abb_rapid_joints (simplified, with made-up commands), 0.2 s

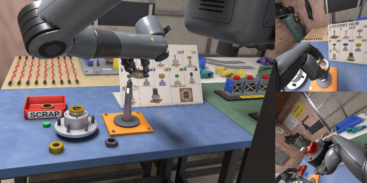R joints -66 62 11 124 12 30 114, 349 -351 345, 41 88 -26, 91 -42 0, 76, tips 9 1 123, 28 93 125, 6 95 125, -17 96 121. L joints 33 44 -77 122 -2 -72 116, 466 -4 225, 11 -38 -92, -96 -26 -1, 45, tips 16 -12 124, 26 -72 125, 6 -75 124, -14 -43 57. Torso joints 911. Base. Camera -294 539 505, 76 -55 -36, -56 -83 8
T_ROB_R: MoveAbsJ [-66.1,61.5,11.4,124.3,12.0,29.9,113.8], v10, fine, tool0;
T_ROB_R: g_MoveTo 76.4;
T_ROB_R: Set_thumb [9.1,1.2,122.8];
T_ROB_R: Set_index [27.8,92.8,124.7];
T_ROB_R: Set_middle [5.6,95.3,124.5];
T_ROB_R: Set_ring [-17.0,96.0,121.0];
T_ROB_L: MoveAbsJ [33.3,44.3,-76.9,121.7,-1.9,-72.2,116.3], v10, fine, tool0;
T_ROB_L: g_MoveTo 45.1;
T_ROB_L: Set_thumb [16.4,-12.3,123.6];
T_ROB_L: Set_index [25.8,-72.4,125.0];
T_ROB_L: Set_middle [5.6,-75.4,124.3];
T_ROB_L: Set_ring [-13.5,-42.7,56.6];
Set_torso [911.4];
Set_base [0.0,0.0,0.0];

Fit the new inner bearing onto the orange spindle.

T_ROB_R: MoveAbsJ [-66.7,61.4,11.9,124.6,11.9,30.0,113.9], v20, fine, tool0;
T_ROB_R: g_MoveTo 61.6;
T_ROB_R: Set_thumb [17.6,43.1,118.0];
T_ROB_R: Set_index [25.8,69.1,123.7];
T_ROB_R: Set_middle [4.6,81.2,123.6];
T_ROB_R: Set_ring [-15.9,90.5,121.4];
T_ROB_L: MoveAbsJ [32.8,48.4,-75.1,122.8,-0.3,-69.3,115.2], v150, fine, tool0;
T_ROB_L: g_MoveTo 30.6;
T_ROB_L: Set_thumb [18.8,-34.9,120.1];
T_ROB_L: Set_index [24.9,-60.4,122.6];
T_ROB_L: Set_middle [5.6,-65.2,122.1];
T_ROB_L: Set_ring [-13.4,-42.4,56.9];
